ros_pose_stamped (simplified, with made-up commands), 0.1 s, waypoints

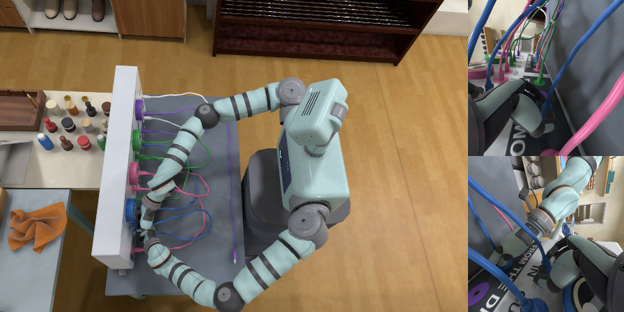R 588 162 162, 57 0 -82, 0 100 0, 6, tips 16 26 90, 15 51 92, 5 38 53. L 589 158 49, 58 -17 -80, 0 98 -21, 7, tips 16 -25 90, 15 -51 92, 6 -38 52. Base. Camera 413 462 1382, -13 -42 -90, -99 4 12
right_pose: {position: {x: 0.5885, y: 0.1624, z: 0.1619}, orientation: {x: -0.001, y: 0.954, z: 0.001, w: 0.299}}
right_gripper: {position: 0.0063}
right_thumb: {thumb_x: 0.0159, thumb_y: 0.0257, thumb_z: 0.0897}
right_index: {index_x: 0.0150, index_y: 0.0515, index_z: 0.0915}
right_middle: {middle_x: 0.0053, middle_y: 0.0378, middle_z: 0.0530}
left_pose: {position: {x: 0.5888, y: 0.1578, z: 0.0489}, orientation: {x: -0.033, y: 0.948, z: -0.099, w: 0.300}}
left_gripper: {position: 0.0072}
left_thumb: {thumb_x: 0.0157, thumb_y: -0.0249, thumb_z: 0.0901}
left_index: {index_x: 0.0151, index_y: -0.0512, index_z: 0.0917}
left_middle: {middle_x: 0.0058, middle_y: -0.0382, middle_z: 0.0524}
base: {forward: 0.0000, left: 0.0000, turn_left: 0.000}

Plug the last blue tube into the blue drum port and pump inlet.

right_pose: {position: {x: 0.5765, y: 0.1629, z: 0.1639}, orientation: {x: -0.001, y: 0.954, z: -0.002, w: 0.300}}
right_gripper: {position: 0.0118}
right_thumb: {thumb_x: 0.0158, thumb_y: 0.0212, thumb_z: 0.0897}
right_index: {index_x: 0.0140, index_y: 0.0551, index_z: 0.0905}
right_middle: {middle_x: 0.0053, middle_y: 0.0378, middle_z: 0.0529}
left_pose: {position: {x: 0.5789, y: 0.1602, z: 0.0489}, orientation: {x: -0.035, y: 0.947, z: -0.100, w: 0.302}}
left_gripper: {position: 0.0130}
left_thumb: {thumb_x: 0.0157, thumb_y: -0.0201, thumb_z: 0.0900}
left_index: {index_x: 0.0151, index_y: -0.0542, index_z: 0.0917}
left_middle: {middle_x: 0.0058, middle_y: -0.0382, middle_z: 0.0523}
base: {forward: -0.0002, left: 0.0009, turn_left: 0.000}
